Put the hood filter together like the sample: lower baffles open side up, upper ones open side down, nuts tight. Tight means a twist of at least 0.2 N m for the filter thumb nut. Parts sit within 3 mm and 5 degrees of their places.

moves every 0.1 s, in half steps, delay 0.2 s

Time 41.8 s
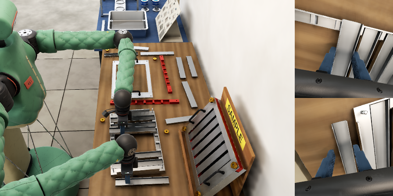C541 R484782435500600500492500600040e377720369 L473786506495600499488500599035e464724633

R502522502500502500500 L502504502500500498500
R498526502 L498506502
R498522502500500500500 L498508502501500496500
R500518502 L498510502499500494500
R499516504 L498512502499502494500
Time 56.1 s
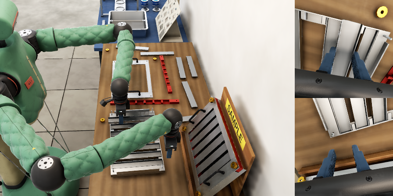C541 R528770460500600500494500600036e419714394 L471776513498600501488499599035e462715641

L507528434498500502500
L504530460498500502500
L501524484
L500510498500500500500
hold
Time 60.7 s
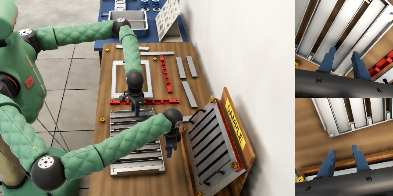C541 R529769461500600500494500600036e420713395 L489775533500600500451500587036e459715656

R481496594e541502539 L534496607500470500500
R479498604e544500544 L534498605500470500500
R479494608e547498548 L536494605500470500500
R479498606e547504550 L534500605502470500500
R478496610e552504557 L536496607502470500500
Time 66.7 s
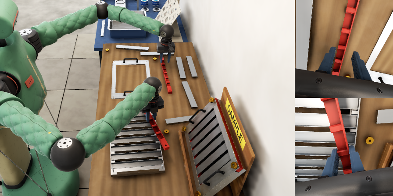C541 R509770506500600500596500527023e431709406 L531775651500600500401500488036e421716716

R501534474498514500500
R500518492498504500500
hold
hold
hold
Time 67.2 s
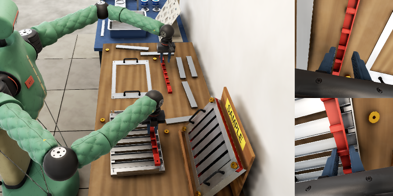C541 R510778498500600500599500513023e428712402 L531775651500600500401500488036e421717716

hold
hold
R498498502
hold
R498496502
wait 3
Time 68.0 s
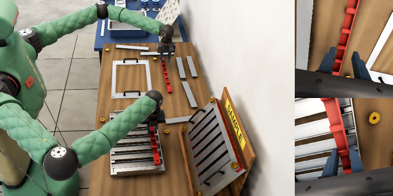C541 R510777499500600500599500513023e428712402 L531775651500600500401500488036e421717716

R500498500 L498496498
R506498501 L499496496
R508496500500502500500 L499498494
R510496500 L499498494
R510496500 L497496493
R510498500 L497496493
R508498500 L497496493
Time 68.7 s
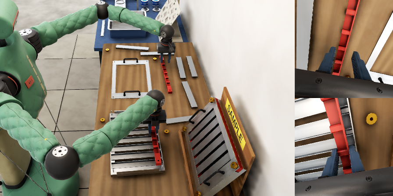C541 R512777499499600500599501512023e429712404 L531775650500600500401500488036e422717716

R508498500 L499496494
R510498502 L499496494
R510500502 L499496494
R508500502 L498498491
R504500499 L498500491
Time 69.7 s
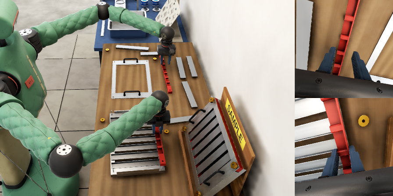C541 R517779500500600500599500512023e431714406 L532776646500600500401500488036e424717714

L497506493
R498500500 L498506491
R498500500 L500506492
R498502500 L499508494
R498502500 L499506494
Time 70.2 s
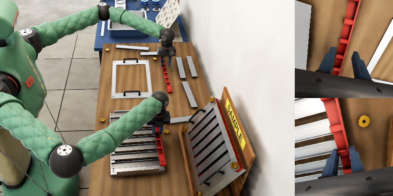C541 R517780500500600500599500512023e431714406 L532778644500600500401500488036e425718713

L497506493
R498500500 L497506493
R498502500 L499506494
R498502500 L499506496
R498502500 L498508498
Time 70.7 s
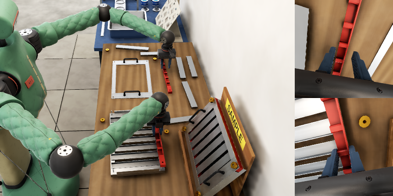C541 R517782500500600500599500512023e431715406 L532781643500600500401500488036e426719712

L498508500
R498500500 L498508500
R498502500 L498508500e515504485
R498502500 L498510498
R498502500 L498508498
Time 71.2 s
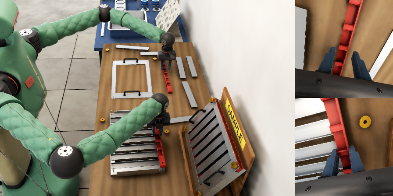C541 R517783500500600500599500512023e431715406 L532784642500600500401500488036e426720712

R498502500 L496510499
R498502500 L496508499
R498502500 L498508500
R498502500 L498508500
R498502500e512502513 L498510500
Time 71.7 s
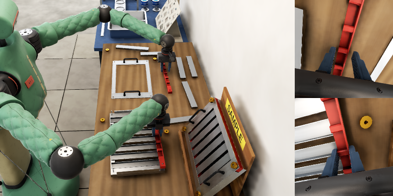C541 R517784500500600500599501512023e431716406 L532787642500600500401500488036e426721712

R498502500 L498508500
R498504500 L498506500
R498508500 L498510500
R498508500 L498508500
R498506500 L498506500
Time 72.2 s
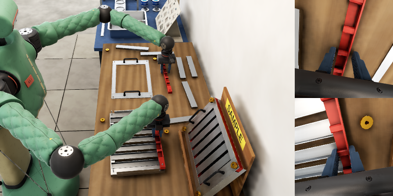C541 R517786500500600500599500512023e432716406 L532790642500600500401500488036e426722712

L498502500
hold
L498498498500500500479
hold
hold
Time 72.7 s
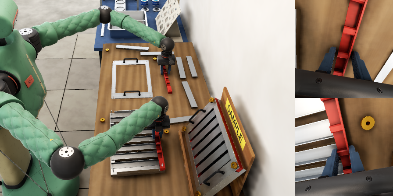C541 R517787500500600500599500512023e432717406 L532792642500600500401500488036e426722712

hold
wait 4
L498496502
L497496504
hold
hold
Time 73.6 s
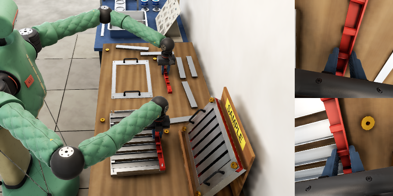C541 R517787500500600500599500512023e432717406 L532792642500600500401500488023e426722712

R498498500500500500515
R498500500500500500509
hold
hold
hold
R496482497 L495484495
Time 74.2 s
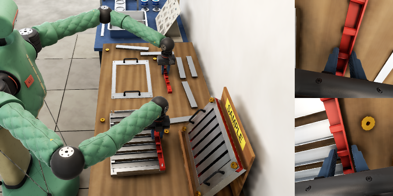C541 R517788500499600500599501512032e432717406 L532792642500600500401500488023e426722712

R496462497500500498516 L492466488
R500438488500490498500 L482448468
R506422471500474500500e496474499 L467444442
R514428452500458500500e495478497 L457450420
R519450434500442500500e490494490 L451462407
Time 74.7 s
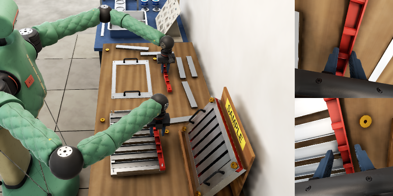C541 R517779498500600500598500517048e430712404 L530785638500600500401500488023e426719712

R523470425500434500500e488502487 L449468398
R519488424500434500500e492508490 L449480398
R519494426500434500500e492510490 L448484402
R521494427500434500500e493508493 L446486402
R520496431498434500500 L446490402
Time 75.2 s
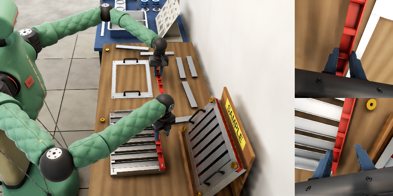C541 R523770480500600500575500566048e424711398 L517778613500600500401500488023e432716705

R520496431498436500500 L445492399
R516496442500446500500 L446492402e539498449
R510496459500462500500 L448494404e540498445
R504496478498476498500 L446494402e543500435
R502498492 L446496402e542502435
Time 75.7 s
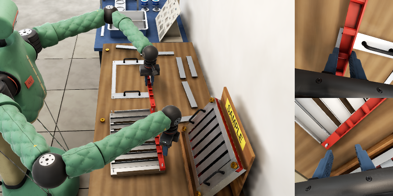C541 R528770463499600501530500596048e420712395 L503776586500600500401500488023e440715694

R498496500500498500500 L446496402
L448496404
L446494404
L446496404
L444498401
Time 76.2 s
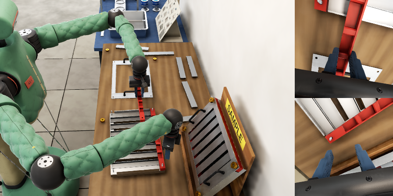C541 R529770460500600500523500597048e419713394 L491776562500600500401500488023e448714681

L448498404
L448496404e532498409
L446496402e531500406
L446496402e527504403
L446498404
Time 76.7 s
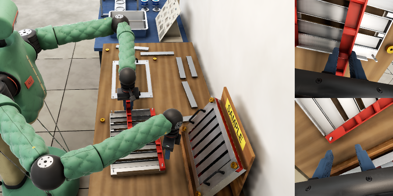C541 R529770460500600500523500597048e419713394 L477776535500600500401500488023e457713660

L448496404
L446494402
L449496408
L450498413
L461502431
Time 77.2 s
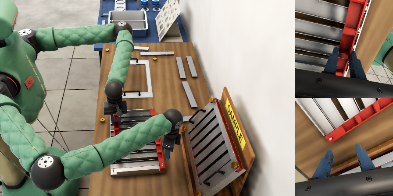C541 R529770460500600500523500597048e420712395 L463776509500600500401500488023e463712634

L472508454
L484506476
hold
hold
L498496502
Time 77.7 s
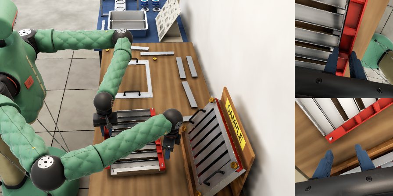C541 R529770460500600500523500597048e420712395 L455777492500600500401500488023e464713618

hold
hold
hold
R497496504 L499498504
hold
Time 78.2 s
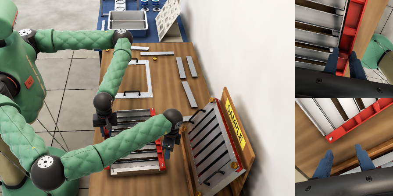C541 R529770460500600500523500597048e420712395 L455777492500600500401500488023e464714617

hold
hold
hold
L504496503
L507496504
L509496504
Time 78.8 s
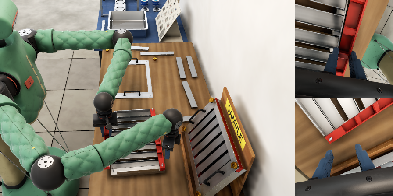C541 R529770461500600500523500597048e420712395 L455778492500600500401500488023e464714618

L510496502
L510496502
L508498502
L507500504
L509500504
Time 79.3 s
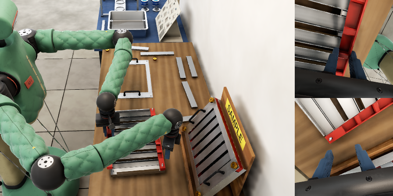C541 R529770461500600500523500597048e420712395 L458778492499600500401499488023e464714618

L510500502
L508500502
L504504501
L502506502
L500506502
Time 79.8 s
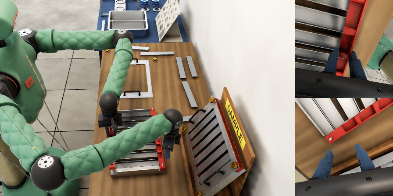C541 R529770461500600500523500597048e420712395 L461779493499600500401499488023e464715619

L498506502
L498508502
L498508502
L498508502
L498508502
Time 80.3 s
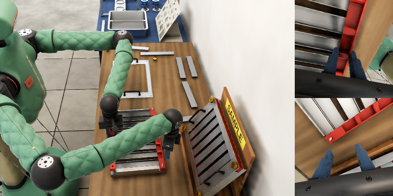C541 R529770461500600500523500597048e420712395 L461781493500600500401500488023e464716619

L497508504
L498506502
L498506502
L498508502
L498508502
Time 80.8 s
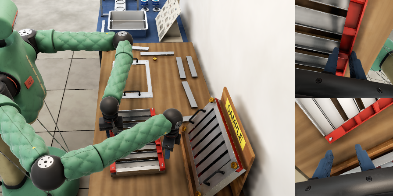C541 R529770461500600500523500597048e420712395 L461785493500600500401499488023e464718618

L498508502
L498506502
L498506502
L498504502
hold
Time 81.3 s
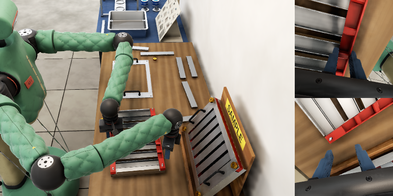C541 R529770461500600500523500597048e420712395 L461788493500600500401500488023e464720618

hold
L498498502500500500515
L498498502500500500509
hold
hold
R497494504
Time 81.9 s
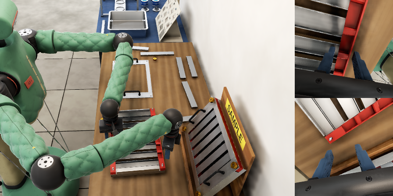C541 R529770461500600500523500597048e420712395 L461788493500600500401500488035e464720618

hold
L497490504
L497472504
L502448509500500498516
R498496502 L514428523
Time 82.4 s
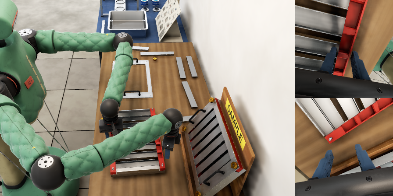C541 R529770461500600500523500597048e420712395 L461786493500600500401500488032e464719619

L528430546500500500500
L543456572
L552480586
L557492593
L557496593500502500500
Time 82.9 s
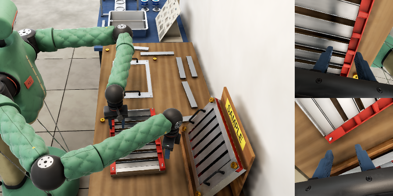C541 R528769461500600500523500597048e420712395 L468773504500600500401500488048e464712628

L555498591e487508575
L557498593e484502570
Re510506510 L559496593e484508568
R498496510 L559496593500502500500e483514564
R500492529500498500500 L559496593e481508564
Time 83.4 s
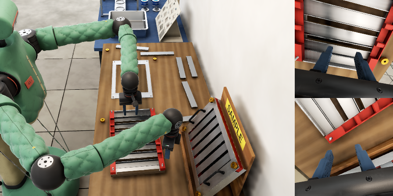C541 R528770461500600500523500597048e419713395 L486773530500600500401500489048e459712654

R499500555498496500500 L556500597
R500496582498492500500 L557496593
R500496602500490500500 L559496593
R501496608500492500500e556502558 L555498591500502500500
R501498610500492500500e559498565 L557496593
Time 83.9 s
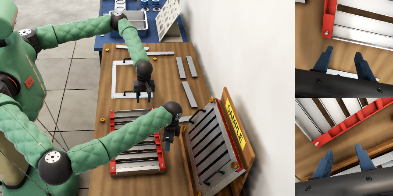C541 R529769477500600500518500598048e427712401 L502773555500600500401500490048e452713672

R501494610500490500500e560502569 L555496591
R500498612500490500500e559504573 L557496593
R502496615500490498500e557504574 L559496593
R504496613500490498500e556506578 L557498593500502498500
R506496611502488500500e557506585 L555496591
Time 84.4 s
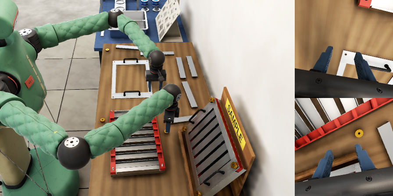C541 R530770506500600499510501600048e439710417 L518773580499600500400499491048e446714685

R513498609502484500500e559508593 L555498591
R526496605500478500500e556510599 L557498593
R537506581500472500500e549514593 L557498591
R549530538500468500500 L557498591502502500500
R549548502500472498500 L558496589
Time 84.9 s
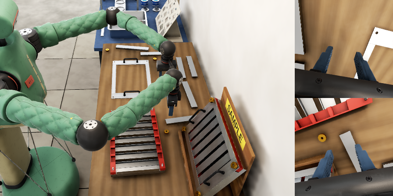C541 R536770533499600500492500600048e452710438 L533773604500600499400500492048e441715692

R527552487500484498500 L556498589
R506540491 L554500586500500498500
L554502588e511508486
R496502499 L556508589500502498500
L553516584
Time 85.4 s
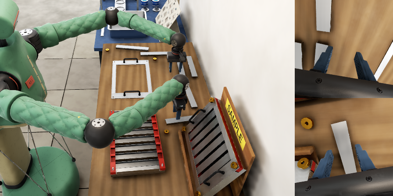C541 R543781533500600500479500598048e454716442 L549774628499600500400499493048e440716695

L545526570
L530528545
L514524521
L503512507
hold
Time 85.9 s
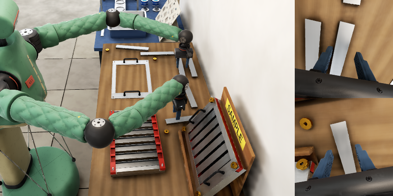C541 R543781534500600499479500598048e454717442 L559781644500600499400500494048e441719694

hold
hold
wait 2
R499498496 L499496496
L497496493
hold
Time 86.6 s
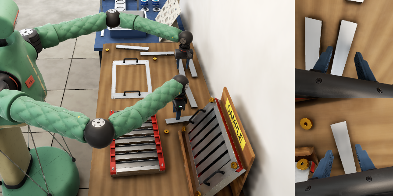C541 R543781533500600500479500598048e454717442 L559781645500600500400500494048e441720693

hold
hold
R504508501
R510518502
R506534501
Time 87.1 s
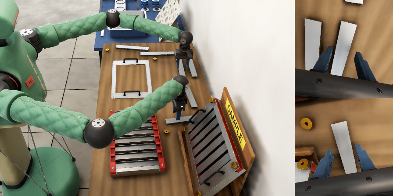C541 R543781533500600500479500598048e454717442 L559781644500600500400500494048e441720693

R502542498e508528520 L498496498
R498540498
R498524498
R496514497
hold
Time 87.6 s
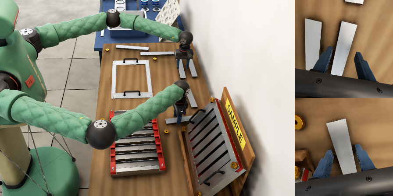C541 R545790534500600500479500598048e455720443 L560781644500600500400500494048e441719693

hold
R498496500502500500479
hold
hold
hold
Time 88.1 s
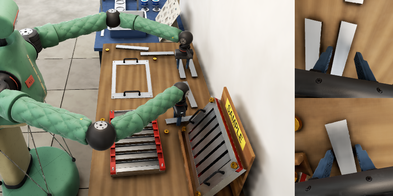C541 R545792534500600500479500598045e455722443 L559781644500600500400500494048e441719693

R496492497
R496476497
R492454498
R471434502
R448424504e494470489
R423438507500502500500e488474477
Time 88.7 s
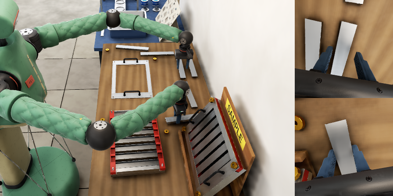C541 R544788534500600500479500598036e455720443 L560781644500600500400500494048e441719693

R403458507500504500500e484486468
R390482501500504500500e480500459
R392492489500504502500e474500454
R399498466502504502500
R407500443502504502500
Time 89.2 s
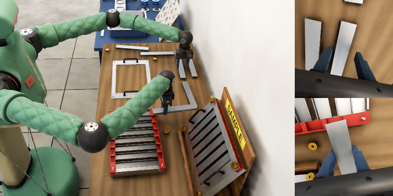C541 R520775535501600500481500598036e447712428 L559781644500600500400500494048e441719693

R418496422
R430498413500502502500e445506426
R439498404e440504425
R448498402500504500500e437508428
R453498399e432514429
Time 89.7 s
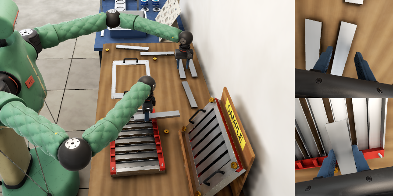C541 R501775520500600500484500599036e435713411 L559781644500600500400500494048e441720693

R456498395e430514433
R459498398500502502500e431510439
R459498398499502504500e431510446
R457498398499502504500e427512447
R457500398e423514448
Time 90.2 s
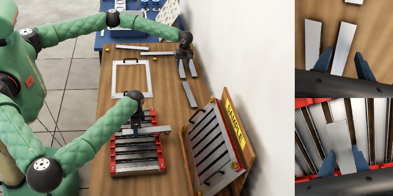C541 R488775493500600500486500599036e414714390 L559781644500600500400500494048e441719693

R461504407500502502500e431512458
R464510415497502504500
R473516440
R484518468499500504500
R494512489
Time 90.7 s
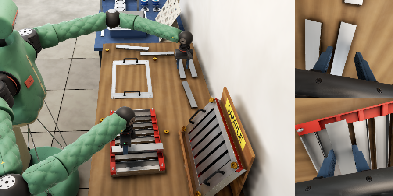C541 R478777467497600500487500599036e392717376 L559781644500600500400500493048e441720693

R498502498
hold
hold
hold
hold
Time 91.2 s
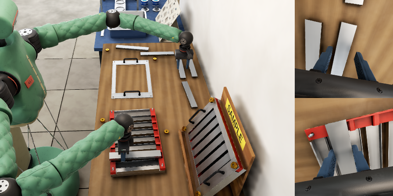C541 R477780463495600500487500599036e389718374 L560781644500600500400500494048e442720693

R497496504
R499494506
hold
hold
hold
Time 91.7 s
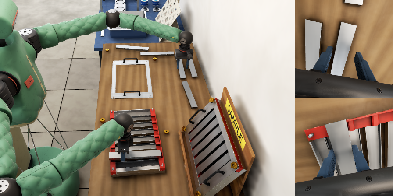C541 R477780463495600500487500599036e389718374 L560781644500600500400500494048e442720693

R503504505 L497502505
R509512508500502498500 L498510510
R509512508 L500516510
R507506505 L498518508
R504504503 L497522504
R500504502498500498500 L497526504
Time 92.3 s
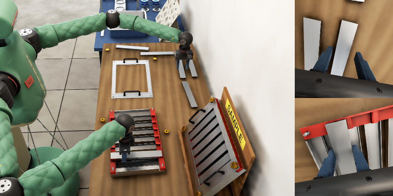C541 R478783464496600500488500599036e391719375 L560784645500600500400500494048e441721693

R498508502499500496500 L498524502
R497510504501500494500 L498522502
R496512501 L498518502
R496512501501500496500 L498512502
R498508502
